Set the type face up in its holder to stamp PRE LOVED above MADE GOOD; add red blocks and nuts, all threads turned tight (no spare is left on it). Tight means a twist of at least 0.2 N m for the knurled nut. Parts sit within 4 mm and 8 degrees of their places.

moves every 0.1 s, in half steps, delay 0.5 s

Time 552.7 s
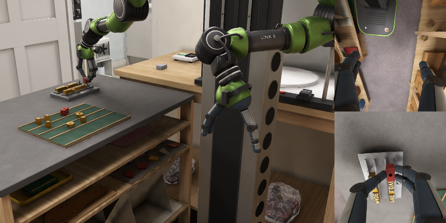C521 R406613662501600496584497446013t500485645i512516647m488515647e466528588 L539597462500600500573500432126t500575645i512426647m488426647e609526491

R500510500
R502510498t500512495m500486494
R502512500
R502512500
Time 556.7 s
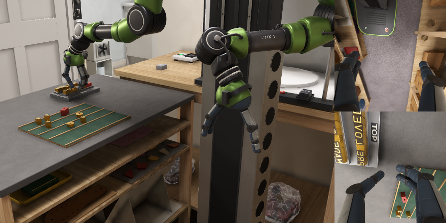C521 R402611616501600499594499467025t500478645i512521647m488521647e486536559 L539597461500600500573500432126t500575645i512426647m488426647e609526491

R497530458
R499532480498496500500
R500524492
R500514500
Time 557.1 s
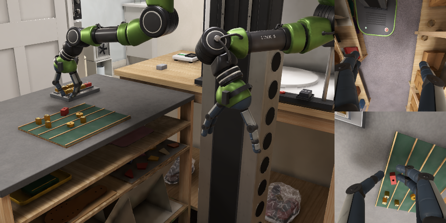C521 R400612592500600500598500478025t500478645i512521647m488521647e494535554 L539597461500600500573500432126t500575645i512426647m488426647e609526491

hold
hold
hold
hold
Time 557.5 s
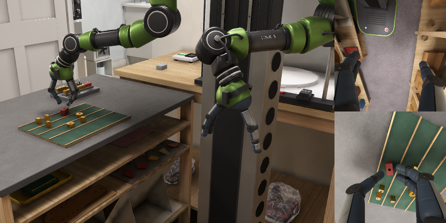C521 R399616585500600500598500482025t500478645i512521647m488521647e495535555 L539597461500600500573500432126t500575645i512426647m488426647e609526491

hold
hold
hold
hold
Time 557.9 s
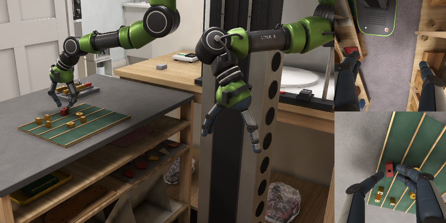C521 R399618585500600500598500482025t500478645i512521647m488521647e494535555 L539597461500600500573500432126t500575645i512426647m488426647e609526491

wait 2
R500504500
R498510500
R498518500
R500524500t500504500i500496500m500495500
R502524500t500505500i500495500
R502518500t500505500i500495500m500495500
R502510500t500505500i500495500m500494500
Rt500502500i500495500m500494500
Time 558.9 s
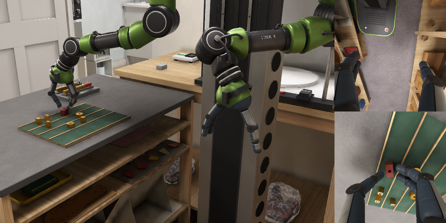C521 R399619585500600500598500482025t500478645i512521647m488521647e493535555 L539597461500600500573500432126t500575645i512426647m488426647e609526491

Rt500503499i500497499m500497499
Rt500509496i500494497m500494497
Rt500514493i500490495m500490495
Rt500515493i500489495m500489495
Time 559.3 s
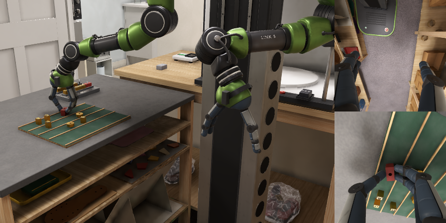C521 R399623585500600500598500482016t500483646i512516647m488516647e492535556 L539597461500600500573500432126t500575645i512426647m488426647e609526491

R500500500
Rt500513495m500488495
R500494500
R502484500
R502468500
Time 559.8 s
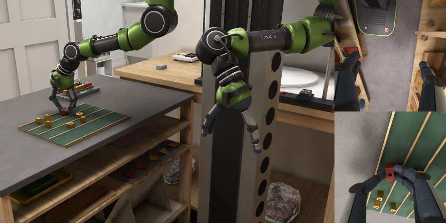C521 R399623585500600500598500482013t500485644i512515646m488515647e492535556 L539597461500600500573500432126t500575645i512426647m488426647e609526491

R502452502
R500440512500502500500
R499434528500504500500
R498442556500508500500
R496456588500514500500
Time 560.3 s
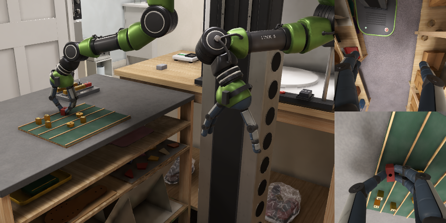C521 R399622585500600500598500482013t500485644i512515646m488514646e493535555 L539597461500600500573500432126t500575645i512426647m488426647e609526491

R493472622500518500500
R492484652500522500500
R493494670500524500500
R493498680502526500500
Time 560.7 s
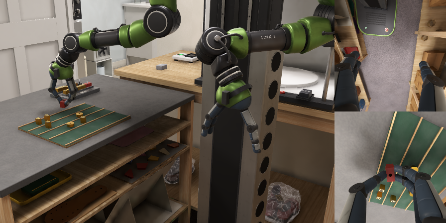C521 R399612587500600500598500481013t500485644i512515646m488514646e494535555 L539597461500600500573500432126t500575645i512426647m488426647e609526491

R493500682502526500500
R495498682502526498500
R495498678502524500500
R495496672502524500500
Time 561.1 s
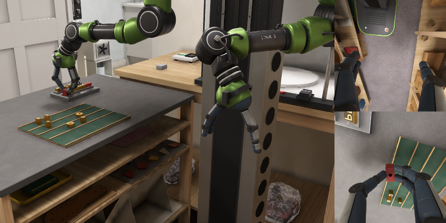C521 R398607608500600499596500471013t500485644i512515646m488514646e485535559 L539597461500600500573500432126t500575645i512426647m488426647e609526491

R494498652502522500500
R495498626500518500500
R499502592500514500500
R500508558
